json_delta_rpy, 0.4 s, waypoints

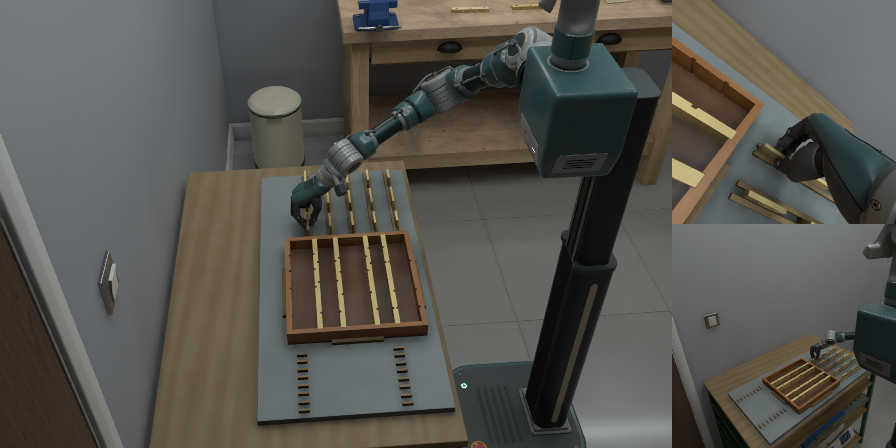R 587 -226 867, 1 1 -100, 100 0 1, 1, tips 16 38 125, 24 55 125, 6 54 126, -10 40 64, -21 40 58. Base. Camera 574 1251 2147, -3 -75 -66, -100 6 -2

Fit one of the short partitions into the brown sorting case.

{"arm": {"position": {"x": -4.6, "y": 10.7, "z": 41.5}, "rotation": {"roll": -0.2, "pitch": 0.6, "yaw": 3.6}, "grip": 0.00, "thumb": {"thumb_x": 1.8, "thumb_y": 18.4, "thumb_z": -7.5}, "index": {"index_x": -2.1, "index_y": -7.2, "index_z": -3.3}, "middle": {"middle_x": -0.6, "middle_y": -9.9, "middle_z": -4.8}, "ring": {"ring_x": 0.1, "ring_y": 0.0, "ring_z": -4.7}, "little": {"little_x": 0.2, "little_y": 0.5, "little_z": -3.5}}, "base": {"forward": 0.0, "left": -0.1, "turn_left": 0.0}}
